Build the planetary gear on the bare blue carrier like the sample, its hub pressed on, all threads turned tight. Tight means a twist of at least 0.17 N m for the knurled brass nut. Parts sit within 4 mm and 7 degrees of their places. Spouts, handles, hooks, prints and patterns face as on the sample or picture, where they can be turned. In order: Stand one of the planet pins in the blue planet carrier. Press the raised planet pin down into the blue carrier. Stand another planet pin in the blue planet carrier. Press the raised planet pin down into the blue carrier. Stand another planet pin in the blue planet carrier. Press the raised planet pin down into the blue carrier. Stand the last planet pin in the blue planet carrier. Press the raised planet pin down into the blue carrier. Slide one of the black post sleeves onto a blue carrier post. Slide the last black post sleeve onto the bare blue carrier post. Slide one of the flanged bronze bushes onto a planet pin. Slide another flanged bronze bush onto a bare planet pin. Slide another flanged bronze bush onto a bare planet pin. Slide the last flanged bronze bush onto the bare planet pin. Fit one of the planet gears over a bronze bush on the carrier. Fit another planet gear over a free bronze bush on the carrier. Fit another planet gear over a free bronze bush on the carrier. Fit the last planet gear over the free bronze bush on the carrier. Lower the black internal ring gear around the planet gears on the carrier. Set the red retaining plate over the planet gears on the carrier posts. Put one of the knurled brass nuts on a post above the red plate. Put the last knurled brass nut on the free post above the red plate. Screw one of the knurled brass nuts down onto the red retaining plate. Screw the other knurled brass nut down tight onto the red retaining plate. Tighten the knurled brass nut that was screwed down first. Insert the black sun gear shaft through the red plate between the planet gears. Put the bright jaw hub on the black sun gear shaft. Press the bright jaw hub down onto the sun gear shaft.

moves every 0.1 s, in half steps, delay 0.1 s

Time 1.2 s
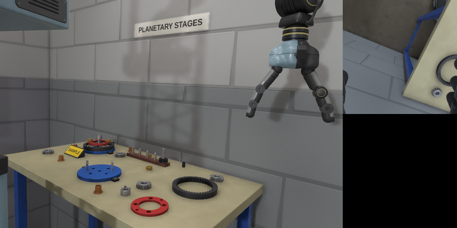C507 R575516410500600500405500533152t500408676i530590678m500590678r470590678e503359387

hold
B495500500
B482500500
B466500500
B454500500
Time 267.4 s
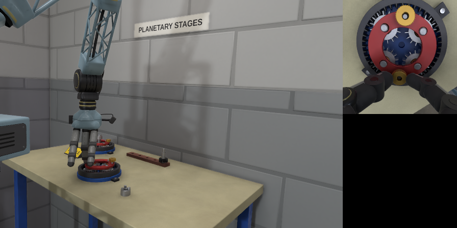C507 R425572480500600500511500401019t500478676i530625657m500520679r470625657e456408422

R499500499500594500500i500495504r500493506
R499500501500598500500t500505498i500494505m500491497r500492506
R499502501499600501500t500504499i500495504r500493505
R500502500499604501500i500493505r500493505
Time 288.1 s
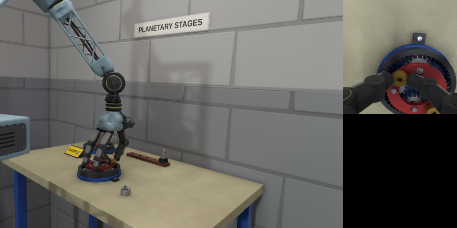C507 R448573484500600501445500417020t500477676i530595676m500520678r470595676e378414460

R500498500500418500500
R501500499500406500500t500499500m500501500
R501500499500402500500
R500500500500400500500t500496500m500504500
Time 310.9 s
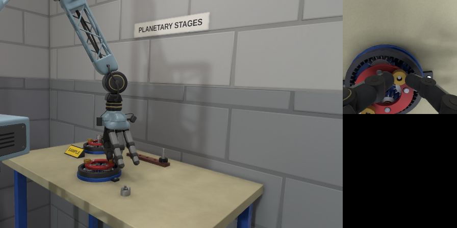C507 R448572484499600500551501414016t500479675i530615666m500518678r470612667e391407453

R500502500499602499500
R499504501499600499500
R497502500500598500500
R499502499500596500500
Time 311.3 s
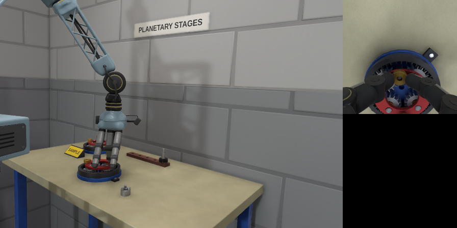C507 R448572484500600501479501402015t500480675i530616665m500518678r470612667e380412458

R500504500500584500500
R499504501499558501500
R500504500499532501500
R500504500500514500500
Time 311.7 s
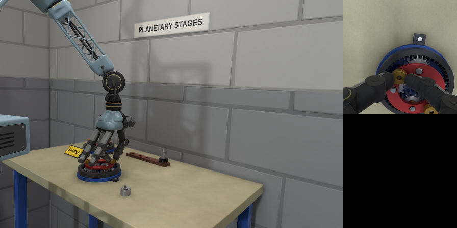C507 R447572484499600501439500420014t500480675i530616665m500517677r470612667e375415460

hold
hold
R500500500500500500500
hold
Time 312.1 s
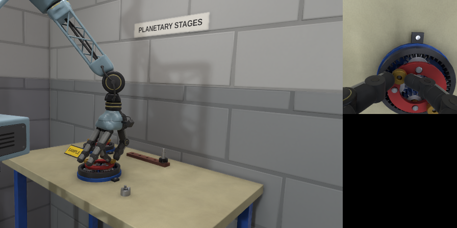C507 R447572484500600501436500423013t500480675i530616665m500517677r470612667e374416461

hold
hold
R503504500500484500500m500496499r500505496
R503506500500466500500t500501500m500498500r500502499
R503506500500440500500t500499500m500500501r500501500
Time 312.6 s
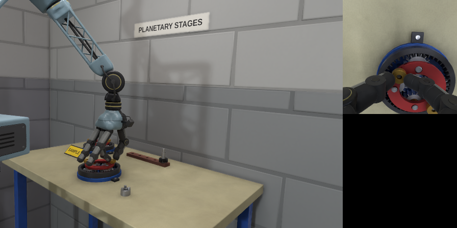C507 R447572484500600501441501419012t500481674i530616665m500516677r470612667e376415460

R501506499500416500500m500501500
R501504499500404500500t500498500r500499501
R503504500500400500500m500500499
R501502501500398500500t500498500m500500499
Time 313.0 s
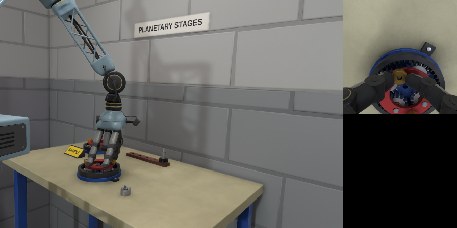C507 R448572484500600500496500400017t500479675i530616665m500519678r470612667e385410456

R500502500500396500500t500494500i500502499m500505499r500503498
R500500500500394500500t500492501i500505496m500507500r500507494
R501500499500394500500t500493501i500506494m500507501r500508494e545482478
R501498501500394500500t500497501i500506495m500503501r500505496
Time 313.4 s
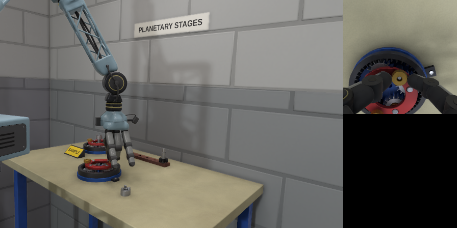C507 R448573484500600500559500420026t500474675i530617663m500523677r470614666e393406452

R500500500500392500500t500500501i500504497r500505496
R501500501501392501500i500505496r500505496
R500500500501392501500r500505496
R500498500500394500500r500505496
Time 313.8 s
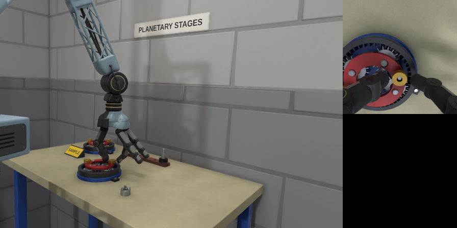C507 R448573484500600500600500496032t500472676i530623658m500526678r470619662e405402446

R500498500500394500500t500501500r500505496
R500500500500396500500t500505500m500496500
R500500500500402500500t500506500
R500500500500424500500t500506500m500496500
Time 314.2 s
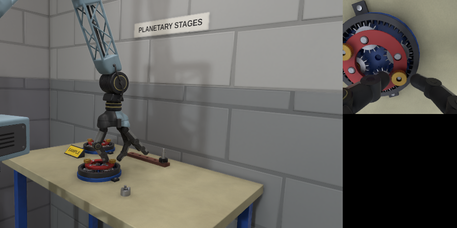C507 R448573484500600500574500567027t500474676i530624657m500525678r470623658e414400441

R500500500500450500500t500506500m500496500
R500500500499484501500t500500499m500496500
R501500499500514500500t500499499m500496500
R500500500500548500500m500499500
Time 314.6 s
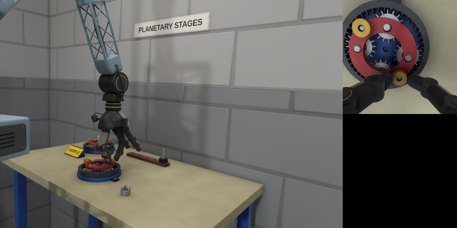C507 R448573484500600499552500585020t500477676i530624657m500520678r470623659e417400440

R500500500500578500500t500506499i500499501m500496499r500501499
R500502500500596500500t500510498i500496504m500490497r500498502
R500502500500604500500t500512497i500493506m500486495r500493505
R501500499500608500500t500506498i500492507m500493497r500492506
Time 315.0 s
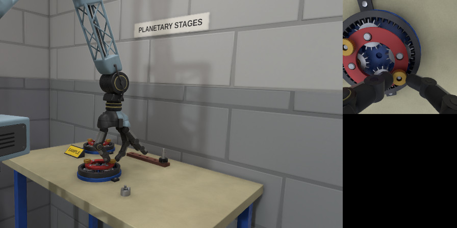C507 R448573484500600499586500551017t500478676i530623658m500519678r470622660e411401443

R501502499500608500500t500504499i500494505m500495498r500496503
R500504500500608500500
R500504500500608500500i500499500r500505496
R500504500499608499500
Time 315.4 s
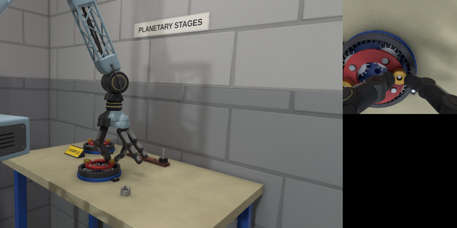C507 R448572484499600500594501466013t500480675i530616665m500517677r470611668e400403449

R499504499499608499500
R500504500499606499500e442524532
R499506499500604500500
R499506499500602500500
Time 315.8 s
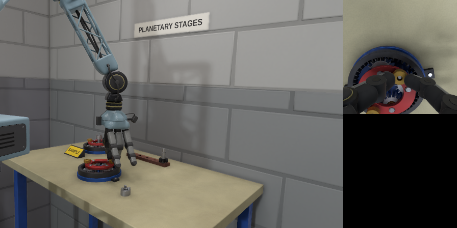C507 R448572484499600500543500409013t500481675i530610669m500516676r470611668e388408454

R499504499499600499500
R499504499499598499500
R497506500500598500500
R500504500500586500500
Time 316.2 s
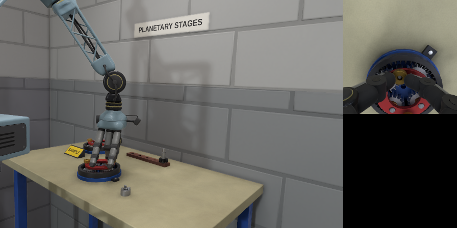C507 R448572484500600500480500402012t500481675i530610669m500516676r470611668e381412458

R500506500500560500500
R500506500500534500500t500503499i500506495r500505496
Re488512508
hold
